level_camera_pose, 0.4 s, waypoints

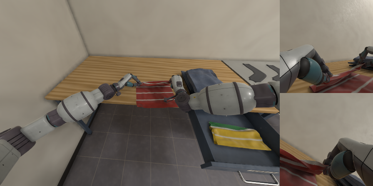R 252 462 585, 7 63 78, 5 -78 62, 0, tips 18 53 153, 32 63 155, 7 62 153. L -10 462 567, 76 58 29, -21 64 -74, 0, tips 18 -52 154, 29 -63 155, 5 -64 155. Base. Head 5 45. Camera 1330, 0 71 71, 100 0 0
R563616396507563578505422562000t500500500i500500500m500500500 L497616392576558529479564426000t500500500i500500500m500500500 B500500500 E500500

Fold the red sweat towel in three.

R563615396507562578505421562000t506530487i497478490m500493497 L497615392576559526476564427000t506467486i499521491m501511494
